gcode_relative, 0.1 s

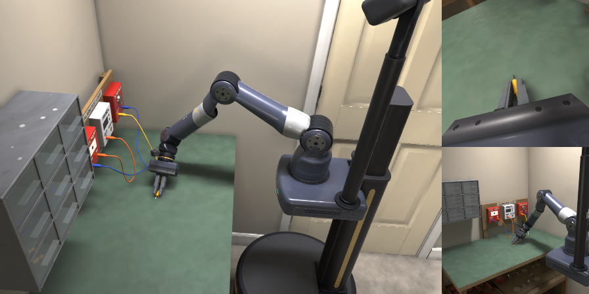R 635 69 15, 12 75 -65, 99 -16 1, 11. Base. Camera 367 1159 1065, 2 -80 -60, -100 -6 4

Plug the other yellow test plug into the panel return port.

G91 G1 X0.4 Y-2.9 Z10.2 A-0.5 B0.0 C-1.0 S0.0
